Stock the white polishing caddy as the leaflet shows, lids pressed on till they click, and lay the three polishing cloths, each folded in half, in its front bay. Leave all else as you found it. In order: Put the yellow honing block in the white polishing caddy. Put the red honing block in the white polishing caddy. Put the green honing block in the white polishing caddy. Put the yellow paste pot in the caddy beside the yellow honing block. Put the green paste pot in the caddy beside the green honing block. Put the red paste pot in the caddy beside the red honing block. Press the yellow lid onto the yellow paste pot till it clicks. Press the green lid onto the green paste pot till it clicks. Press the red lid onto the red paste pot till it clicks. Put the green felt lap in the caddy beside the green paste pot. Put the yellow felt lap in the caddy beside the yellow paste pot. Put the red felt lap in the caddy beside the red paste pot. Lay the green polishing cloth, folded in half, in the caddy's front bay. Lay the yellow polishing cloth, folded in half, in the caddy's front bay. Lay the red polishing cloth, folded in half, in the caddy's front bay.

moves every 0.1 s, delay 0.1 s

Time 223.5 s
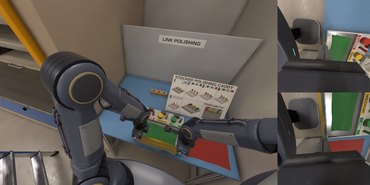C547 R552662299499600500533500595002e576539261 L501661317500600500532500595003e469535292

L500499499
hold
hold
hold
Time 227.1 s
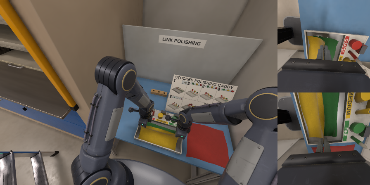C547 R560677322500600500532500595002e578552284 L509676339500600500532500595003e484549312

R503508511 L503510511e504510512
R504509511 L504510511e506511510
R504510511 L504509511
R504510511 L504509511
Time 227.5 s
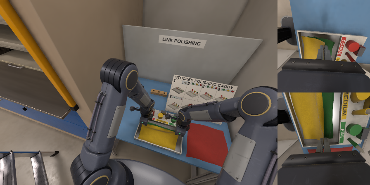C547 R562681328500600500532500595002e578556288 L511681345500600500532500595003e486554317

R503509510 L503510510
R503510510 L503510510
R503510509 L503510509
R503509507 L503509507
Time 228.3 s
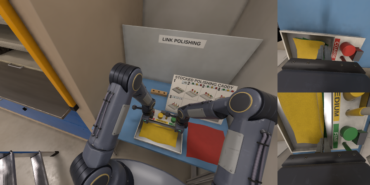C547 R564689335500600500532500595002e579564295 L514689353500600500532500595003e489561324

R500500499
hold
hold
R500499499500500500510 L499499500500500499509
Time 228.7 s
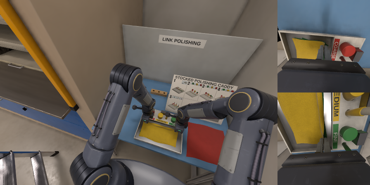C547 R564689335500600500532500595002e579564295 L514689353500600500532500595003e489562324

hold
hold
hold
hold
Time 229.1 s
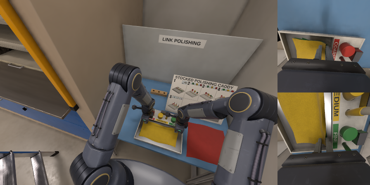C547 R565689335500600500532500595012e580564295 L514689353501600500532500595012e488562324

hold
R499499500500500500506 L500499499500500500506
L500498499
R500498500500500500504 L500497500500500500504
R500497500 L500497501
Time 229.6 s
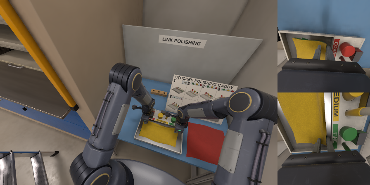C547 R564689336500600500532500595018e580564295 L514689353501600500532500595018e488562324

R501495501 L501496501
R501494502 L501495501
R501493502 L501493502
R500492501 L500492502
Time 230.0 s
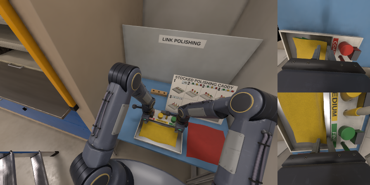C547 R565687336500600500532500595022e580564294 L514687354501600500532500595022e488561324

R500490501500500500504 L500490501500500500504
R499487500 L500487500
R499484499500501500508 L500484498501500500508
R500480496500503500500 L499480495500503500500
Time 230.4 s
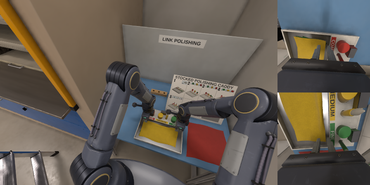C547 R565683337500600500532500595022e581562292 L514683355501600500532500595026e487559322

R501477492500506500503 L500477492500506500504
R502477489500510500500 L502477490500510500500
R504478488500513500500 L504478488500513501500
R506482489500513500500 L505482489500513501500
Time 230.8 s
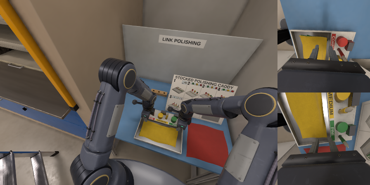C547 R565676335500600500538500593033e581556286 L514676353501600500538500593034e483553317

R506486492500511500500 L506486491500512500500
R504492495500507500500 L504492495500507500500
hold
hold
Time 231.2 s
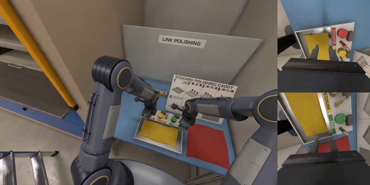C547 R568669331500600500554500584033e581551281 L517669349500600500554500584034e481549314

hold
R501500498500502500500 L501500498500502500500
R503499497500505500500 L503500497500505500500
R507499496500509500500 L507499496500509500500
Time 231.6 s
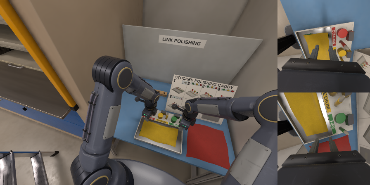C547 R568669331500600500554500584033e581551281 L517669349500600500554500584034e481550314

R510499496500512500500 L510499495500512499500
R512500495500515500500 L512499494500515499500
R514500494500517500500 L513500494500517500500
R514500493500518500500 L514500493500518500500
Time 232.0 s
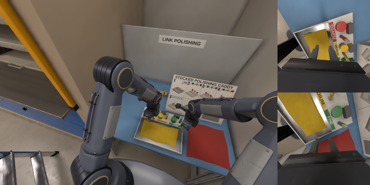C547 R572669330500600500568500574033e581550279 L521669347501600500568500573034e482550315

R515500493500518500500 L515500493500519500500
R514499493500518500500 L515500493500519500500
R515499493500518499500 L515500493500518500500
R514500494500519499500 L515499493500518500500
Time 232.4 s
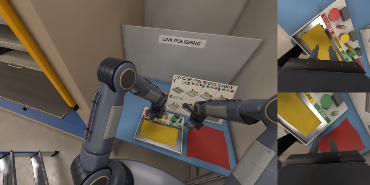C547 R578669327500600500584500554033e582549278 L527669345500600500585500553034e484552315

R514500494500519500500 L515499494500518500500
R514500494500518500500 L514500494500518499500
R515499493500518500500 L514500493501519499500e503505506
R514499493500518500500 L514500493501518500500
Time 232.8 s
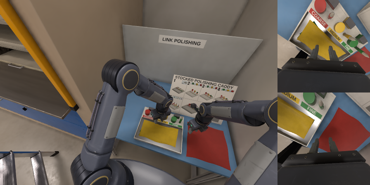C547 R584669325500600500595500532033e583549276 L533669342500600500595500532034e486553316

R515500493500519500500 L515500493500518500500
R515501493500519500500 L515500493500518500500
R514500494500518500500 L514499494500519500500
R514499494500518500500 L513500494500519500500
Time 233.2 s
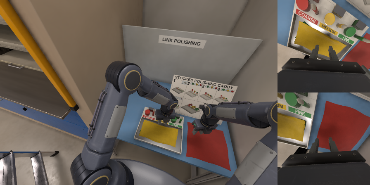C547 R590670323500600500600500506033e583549275 L539670340500600500600500506034e488556318

R514499495500518500500 L514500494500518500500
R515500494500519499500 L515500494500518499500
R514500494500518499500 L514500493500518500500
R514500494500518500500 L514500494500518500500
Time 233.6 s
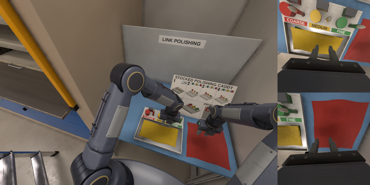C547 R597670320500600500597500476033e584549275 L546670337500600500597500476034e491558319

R514500495500518500500 L515501494500518500500
R515501494500519500500 L516501494500519499500
R515502495500519500500 L516501494500519499500
R516501495500518499500e500503504 L516501494500518500500
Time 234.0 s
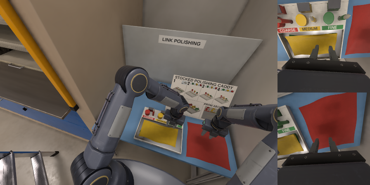C547 R603671318500600499587500451033e585549275 L552671335500600500587500451034e494561320

R516501495500518499500e499503504 L516502494500518500500
R516501495501518500500e501503504 L516502494500519500500
R516502495500518500500e504504503 L516501496501518500500
R516502495500518500500e504504504 L516501495500518500500
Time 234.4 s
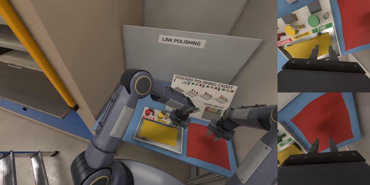C547 R610671316500600500571500430033e585550276 L559671333500600500571500429034e498565322

R516502495500519500500e504505504 L516502495500518499500
R515501495500518500500 L516502495500518499500
R515501495500518499500 L516502495500518500500
R516502496500518499500 L516502495500519500500
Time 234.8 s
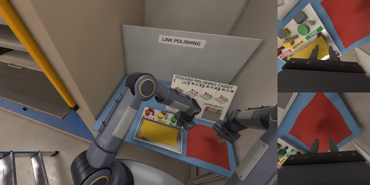C547 R617672314500600500550500414033e587551277 L566672331500600500550499414034e502570322

R516502496500518500500 L515502495500518500500
R516502495500519500500 L516502495501518499500
R515501495501518500500 L516502495501518499500
R514501496500518500500 L515502495500518500500
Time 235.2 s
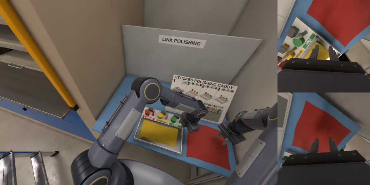C547 R623673313500600500529500404033e588553278 L573673329500600499529499404034e506574322

R513502496500518499500 L514502496500518500500
R513504496500518499500 L513504496500518500500
R513506496500518500500 L513507495500518499500
R515513495500518500500 L515513494500517499500
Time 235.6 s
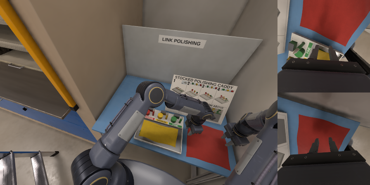C547 R629675311500600500502500400033e590556280 L579675328500600500502500400034e511579322

R517521494500518500500 L517521494500517500500
R515526494500515500500 L515526494500515500500e515529499
R510527496501511500500 L510527496501512499500
R504526497501507499500 L504526498501507499500
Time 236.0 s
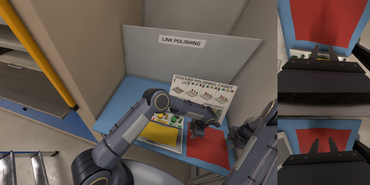C547 R636682309500600499477499403033e595563285 L586681325500600499477499403034e517589321

R501524499 L501524499
R499517499 L499518499500501500500
R499510500 L499511499
R499504499 L499504499
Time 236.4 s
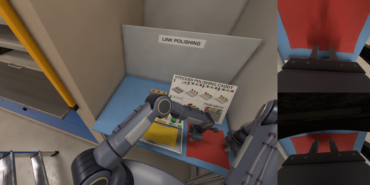C547 R638693309500600500469500405033e599570288 L588692325500600500469500405034e520596321

hold
hold
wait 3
R498498500
hold
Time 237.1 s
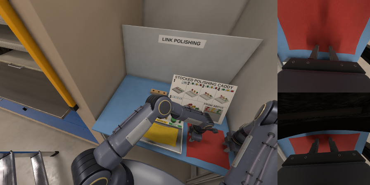C547 R638695308500600500469500405033e599570288 L588694325500600500468500405034e520597321

hold
hold
L498500500
R499501499 L498501501
R499502499 L498502502
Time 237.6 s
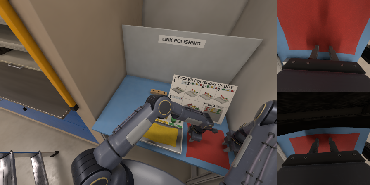C547 R638694309500600500469500405033e599570288 L588694325500600500468500405034e520597321

R499502500 L498503501
R499502500 L499503500
R499502500 L499503499
R499502499 L499503499
